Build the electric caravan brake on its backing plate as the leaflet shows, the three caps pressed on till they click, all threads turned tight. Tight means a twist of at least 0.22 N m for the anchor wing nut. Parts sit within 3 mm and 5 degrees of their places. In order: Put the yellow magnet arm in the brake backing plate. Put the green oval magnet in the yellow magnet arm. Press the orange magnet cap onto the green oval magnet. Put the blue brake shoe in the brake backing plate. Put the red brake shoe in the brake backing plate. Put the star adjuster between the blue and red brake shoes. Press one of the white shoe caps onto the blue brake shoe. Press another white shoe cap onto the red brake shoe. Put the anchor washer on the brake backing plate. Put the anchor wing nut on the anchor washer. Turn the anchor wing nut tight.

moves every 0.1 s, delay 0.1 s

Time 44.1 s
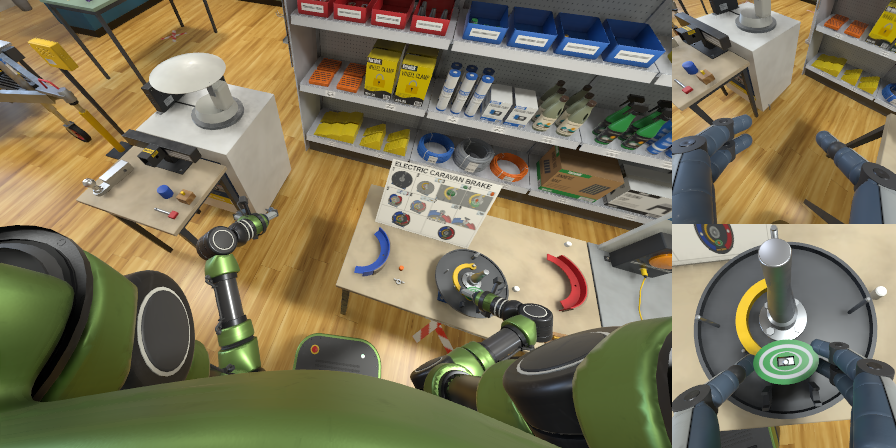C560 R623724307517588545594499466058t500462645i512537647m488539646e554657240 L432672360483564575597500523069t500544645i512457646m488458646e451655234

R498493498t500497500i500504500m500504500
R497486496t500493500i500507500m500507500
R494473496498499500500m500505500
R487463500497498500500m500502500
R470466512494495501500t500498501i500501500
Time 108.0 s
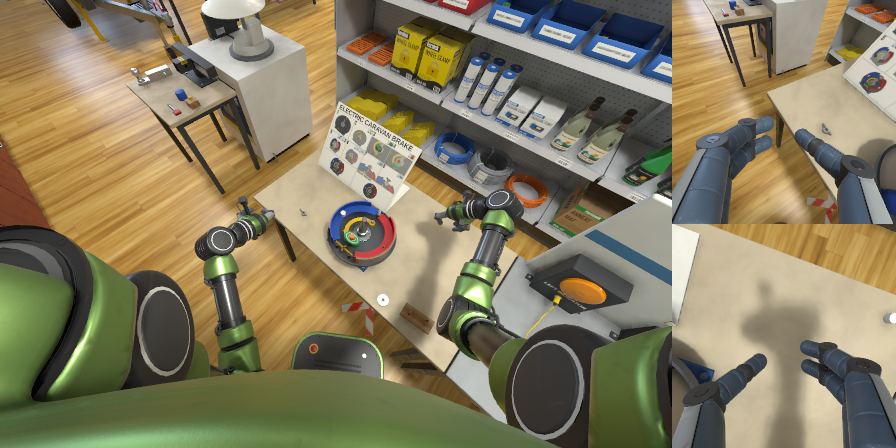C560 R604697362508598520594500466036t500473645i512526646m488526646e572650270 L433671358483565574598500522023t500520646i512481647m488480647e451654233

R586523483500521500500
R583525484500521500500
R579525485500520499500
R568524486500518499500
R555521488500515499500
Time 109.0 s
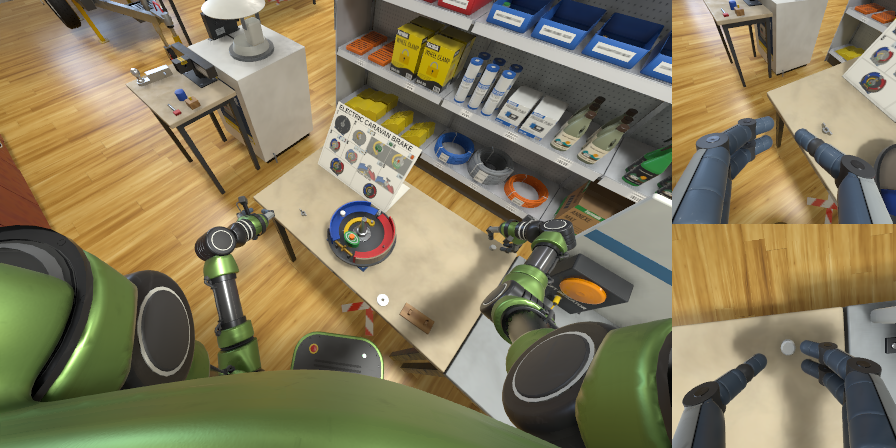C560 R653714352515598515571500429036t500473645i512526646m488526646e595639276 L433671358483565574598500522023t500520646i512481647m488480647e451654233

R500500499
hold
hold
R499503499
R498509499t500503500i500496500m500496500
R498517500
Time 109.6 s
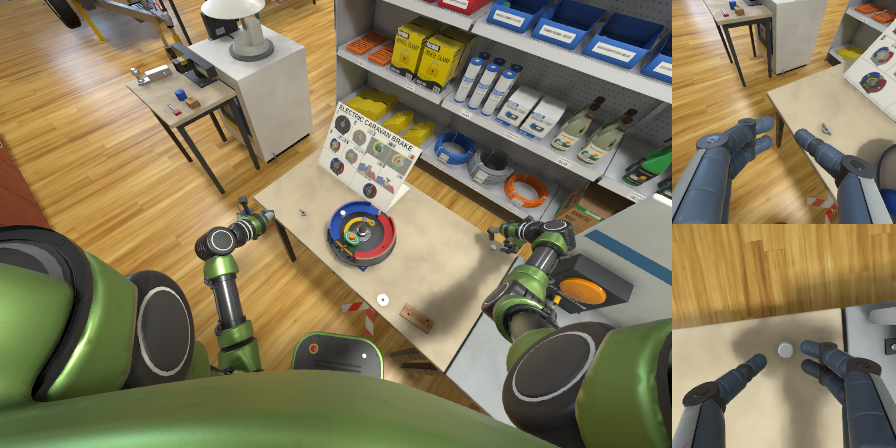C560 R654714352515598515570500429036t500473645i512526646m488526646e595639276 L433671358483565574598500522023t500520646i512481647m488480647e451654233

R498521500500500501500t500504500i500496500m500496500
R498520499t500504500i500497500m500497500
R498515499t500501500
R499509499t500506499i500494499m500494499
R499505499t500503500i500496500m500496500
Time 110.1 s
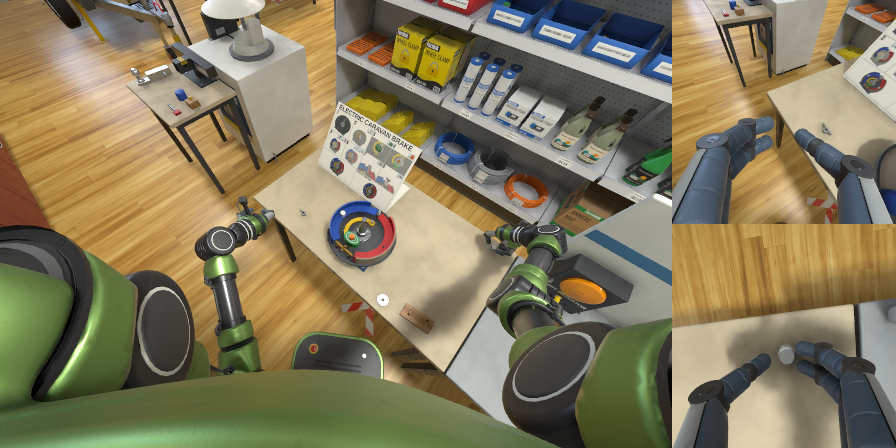C560 R654721352514598514570500429026t500478645i512521646m488521646e597637278 L433671358483565574598500522023t500520646i512481647m488480647e451654233

Rt500503501i500496501m500496501
Rt500502501i500497501m500497501
Rt500503500i500495500m500495500
Rt500505500i500494500m500494500
Ri500494500m500494500
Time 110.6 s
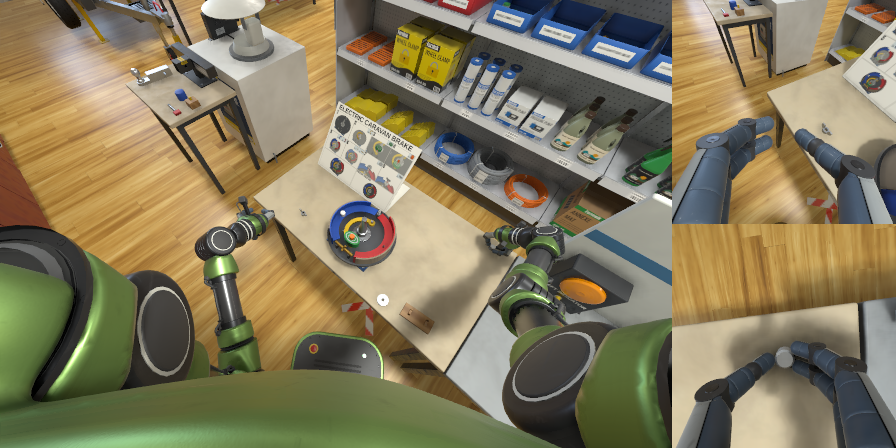C560 R654723352514598515570500429016t500482645i512515647m488515647e598636279 L433671358483565574598500522023t500520646i512481647m488480647e451654233

Rt500501499i500498499m500499499
Rt500507497i500494497m500495497
Rt500513494i500490495m500491496
Rt500516493i500487494m500488495
Ri500488495m500489496
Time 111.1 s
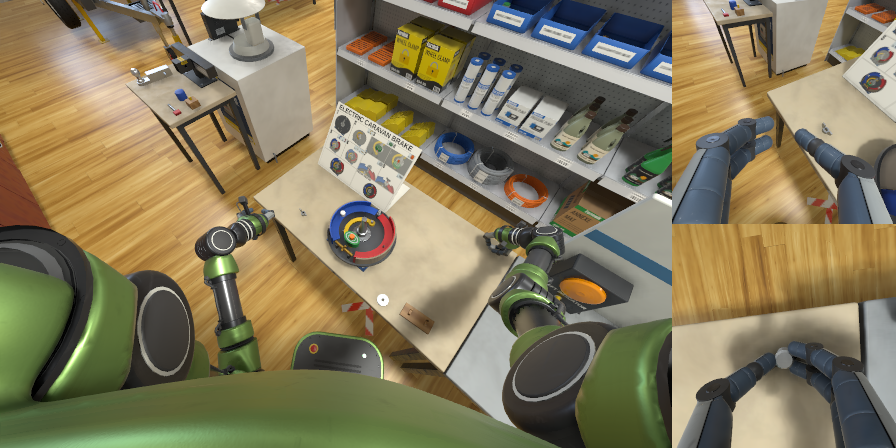C560 R654723352514598515570500429011t500484645i512513647m488512646e598636279 L433671358483565574598500522023t500520646i512481647m488480647e451654233

hold
hold
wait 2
R498499499
R497499499t500511496i500490496m500491497
Rt500509497i500491497m500493497
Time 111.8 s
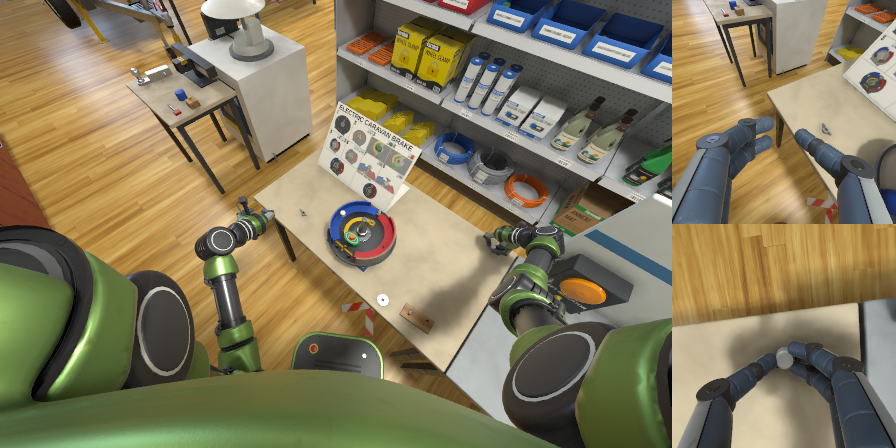C560 R654723352514598515570500429010t500485644i512513646m488512646e598636278 L433671358483565574598500522023t500520646i512481647m488480647e451654233

hold
hold
R499491499
R498484499500498500500
R491477499500489500500
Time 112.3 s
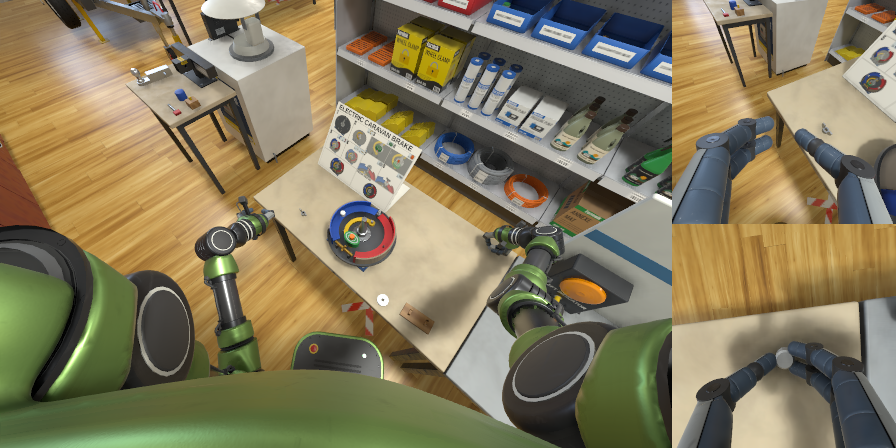C560 R653722352514598515570500429011t500484645i512513647m488512646e597636278 L433671358483565574598500522023t500520646i512481647m488480647e451654233

R483474498500477500500
R473475497500465500500
R466478496500458500500t500510496i500490496
R462482496500453500500t500512496i500489496m500491497
R459484496500452499500t500513495i500488495m500490496
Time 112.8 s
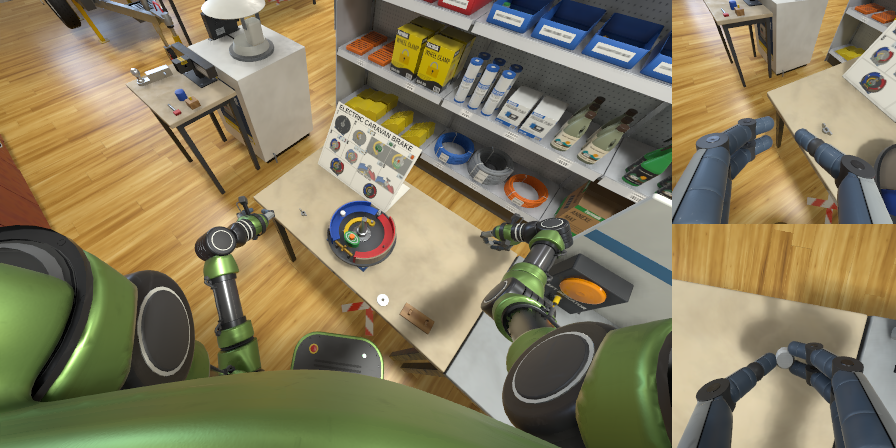C560 R645713352509598519591500459011t500484644i512513647m488512646e595639277 L433671358483565574598500522023t500520646i512481647m488480647e451654233

R457485496503453495500t500514495i500487495m500489496
R454485496506455491500
R452486495510458485500
R452487494513460480500
R453488494513460478500
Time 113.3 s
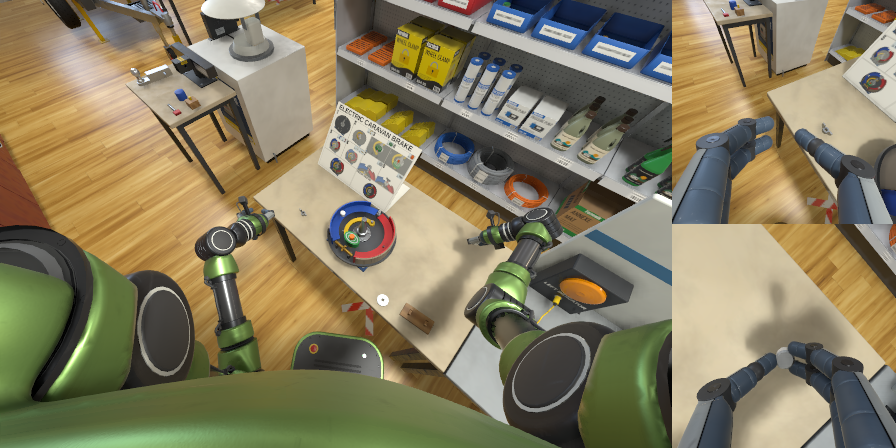C560 R628708351506595530598489518010t500485645i512513647m488511646e587643275 L433671358483565574598501522023t500520646i512481647m488480647e451654233

R456488494512459477500
R459489495510458478500
R462490496508457478500
R464491496505457479500
R465492496503456479500
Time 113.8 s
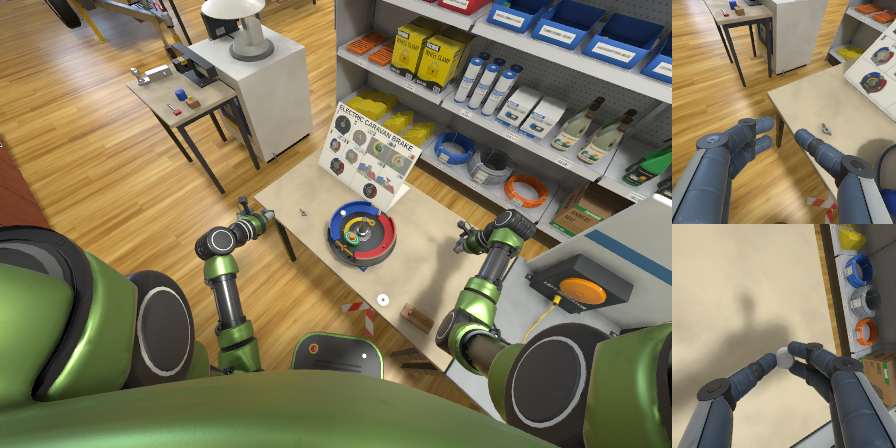C560 R613704350511587549566457562010t500485645i512513647m488511646e571652263 L433671358483565574598500522023t500520646i512481647m488480647e451654233

R466492497500456480500
R467492497498455480500
R468492498496455481500
R468492497494455482500
R468492498492455483500
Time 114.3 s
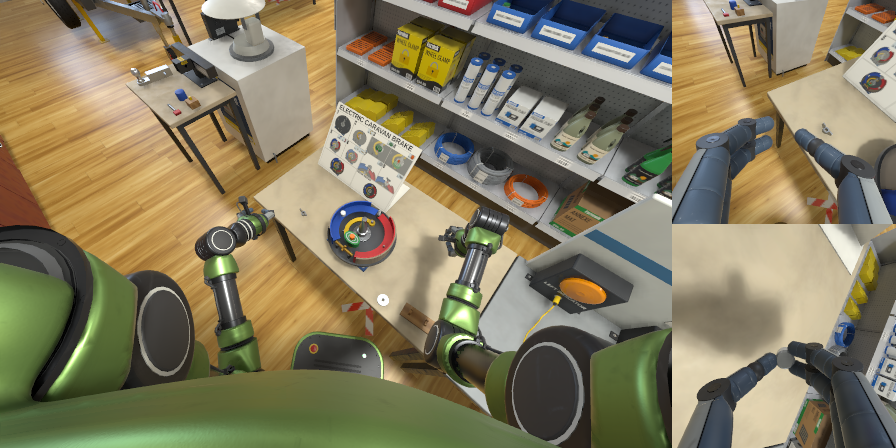C560 R600701349503585553507447585010t500485645i512513647m488511646e563655257 L433671358483565574598500522023t500520646i512481647m488480647e451654233

R468492498490455483500
R467492498488456484500
R466492498487456484500
R464492498485456485500t500512495i500488495m500491496
R463492499484456486500t500511496i500490496m500492497
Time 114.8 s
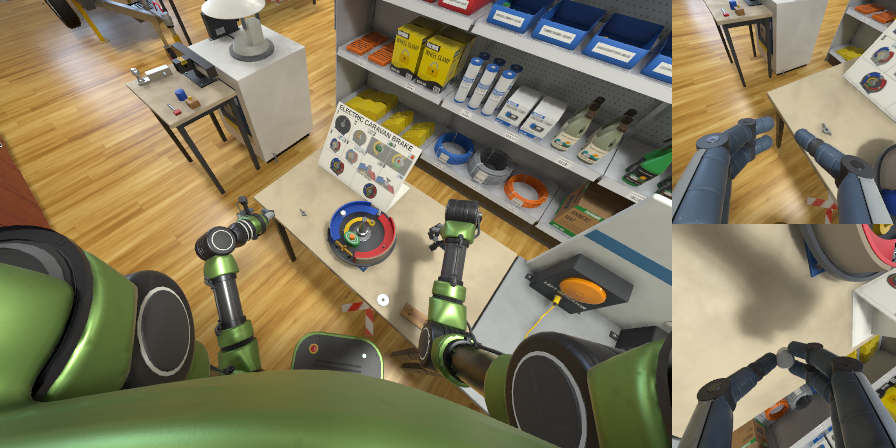C560 R587698348494592539446465576010t500485645i512513647m488511646e559655257 L433671358483565574598500522023t500520646i512481647m488480647e451654233

R461492499483456487500t500509496i500491496m500493497
R459491499482456488500
R456491498481456489500
R453492498481456490500t500509497
R450492498481456491500
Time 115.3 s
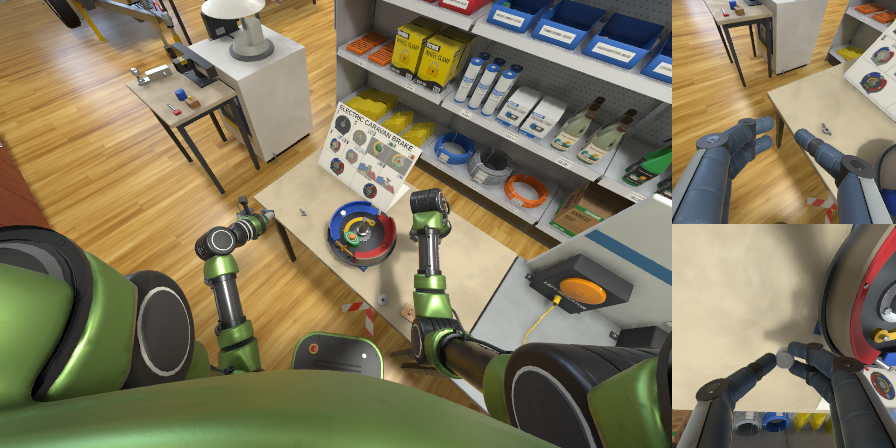C560 R571695347495599512407491536010t500484644i512513646m488511646e555654261 L433671358483565574598500522023t500520646i512481647m488480647e451654233

R448492498480456493500
R446494498480456495500
R445495498480457497500
R451499497485459498500
R460503497491463499500
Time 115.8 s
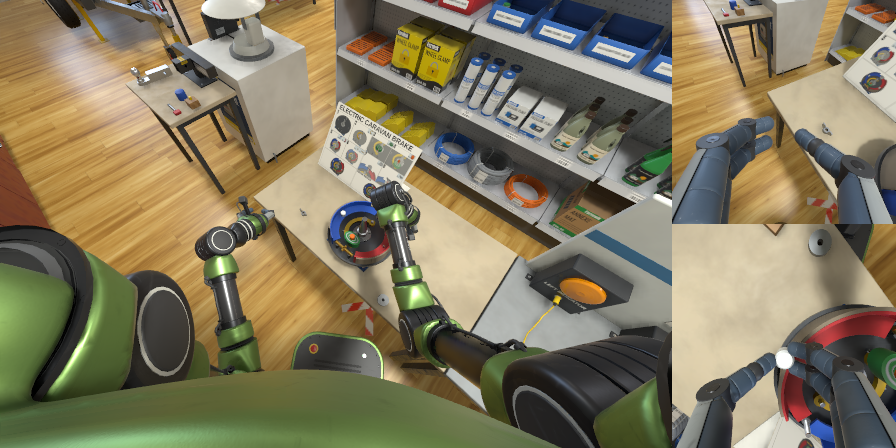C560 R551693346505599485402502478011t500484645i512512646m488511646e549653267 L433671358483565574598500522023t500520646i512481647m488480647e451654233

R474508497496473500500t500511496
R486512497t500510497m500494498
R495510498500493501500
R499506499
hold
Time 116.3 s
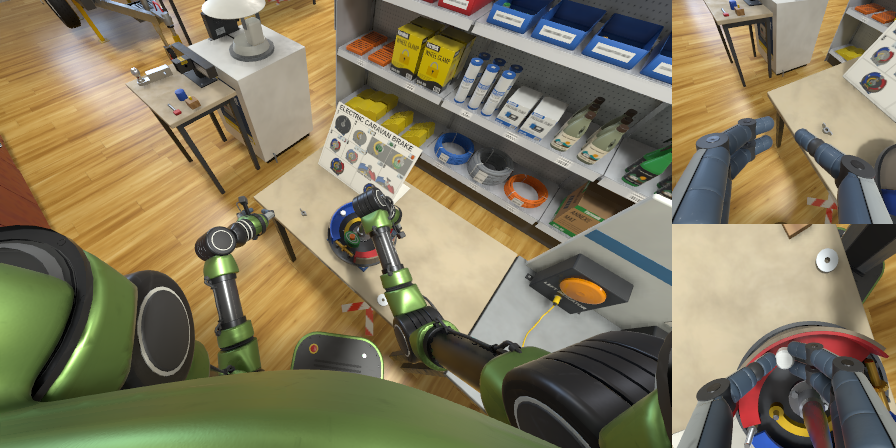C560 R542696346510598482413500451011t500484645i512512646m488512646e546653266 L433671358483565574598500522023t500520646i512481647m488480647e451654233

hold
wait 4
R502500499
hold
hold
hold
